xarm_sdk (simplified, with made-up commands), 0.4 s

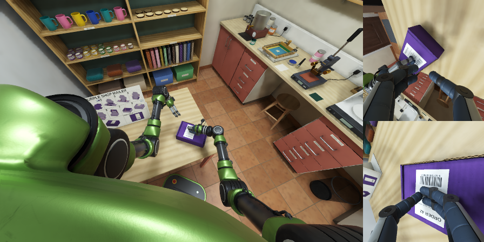R 506 118 892, 15 56 -82, 14 -83 -54, 0, tips 0 -10 144, 12 2 146, -12 4 145. L 559 249 974, -17 -62 -77, 74 44 -51, 21, tips 0 20 145, 12 -19 146, -12 -19 147. Base. Camera 97 27 1746, 46 19 -87, 38 -93 0
right.set_servo_cartesian([506.2, 117.7, 892.2, -146.4, -11.7, 2.2])
right.set_gripper_position(0)
right.move_thumb(0.0, -10.4, 143.7)
right.move_index(11.5, 1.6, 145.8)
right.move_middle(-11.5, 3.7, 145.1)
left.set_servo_cartesian([558.7, 248.8, 974.4, -146.2, 22.3, 134.8])
left.set_gripper_position(144)
left.move_thumb(0.0, 19.7, 145.0)
left.move_index(11.5, -18.6, 146.3)
left.move_middle(-11.5, -18.8, 146.7)
base.move(0.0, 0.0, 0.0)

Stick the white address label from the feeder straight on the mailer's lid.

right.set_servo_cartesian([536.0, 118.9, 905.4, -146.1, -11.9, 2.2])
right.move_thumb(0.0, 12.7, 130.1)
right.move_index(11.5, -15.8, 135.7)
right.move_middle(-11.5, -13.7, 135.6)
left.set_servo_cartesian([557.4, 248.3, 975.2, -146.3, 22.3, 134.8])
left.set_gripper_position(147)
left.move_thumb(0.0, 19.6, 145.0)
left.move_index(11.5, -18.7, 146.2)
left.move_middle(-11.5, -18.9, 146.6)
